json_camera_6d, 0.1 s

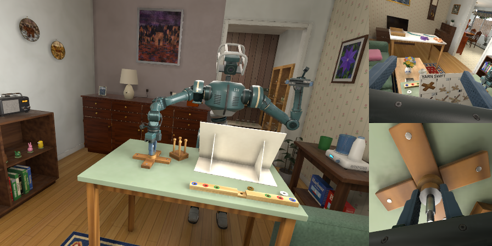R -185 165 1065, -9 97 24, 30 -21 93, 33. L 672 -234 1089, -56 22 -80, -83 -21 52, 110. Base. Camera 1264, 9 -97 -24
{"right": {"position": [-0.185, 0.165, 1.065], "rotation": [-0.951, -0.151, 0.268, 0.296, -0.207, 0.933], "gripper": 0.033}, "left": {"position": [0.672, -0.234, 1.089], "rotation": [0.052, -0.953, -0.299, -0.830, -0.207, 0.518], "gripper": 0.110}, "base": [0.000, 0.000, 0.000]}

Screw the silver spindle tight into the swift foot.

{"right": {"position": [-0.185, 0.165, 1.065], "rotation": [-0.865, -0.192, 0.463, 0.494, -0.169, 0.853], "gripper": 0.000}, "left": {"position": [0.672, -0.234, 1.089], "rotation": [0.052, -0.953, -0.299, -0.830, -0.207, 0.518], "gripper": 0.110}, "base": [0.000, 0.000, 0.000]}
